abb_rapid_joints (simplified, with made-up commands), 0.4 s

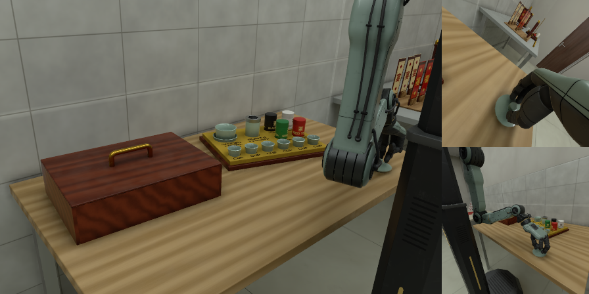R joints 73 -12 118 -12 -68 19, 180 -410 36, 0 -4 -100, -2 -100 4, 28, tips 20 33 148, 30 79 150, 8 80 150, -14 48 80. Torso joints 697. Base. Camera -281 771 555, 66 -64 -40, -69 -73 3
MoveAbsJ [73.2,-12.3,117.7,-12.4,-67.8,18.9], v10, fine, tool0;
g_MoveTo 27.9;
Set_thumb [19.5,32.5,148.5];
Set_index [30.5,79.3,150.1];
Set_middle [8.5,79.9,150.0];
Set_ring [-13.6,48.5,79.6];
Set_torso [697.4];
Set_base [0.0,0.0,0.0];

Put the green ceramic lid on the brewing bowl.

MoveAbsJ [73.2,-12.4,117.6,-12.4,-67.6,19.0], v10, fine, tool0;
g_MoveTo 19.7;
Set_thumb [19.5,36.5,148.5];
Set_index [30.5,73.3,150.1];
Set_middle [8.5,74.9,150.0];
Set_ring [-13.6,48.5,79.7];
Set_base [-0.1,0.0,0.0];
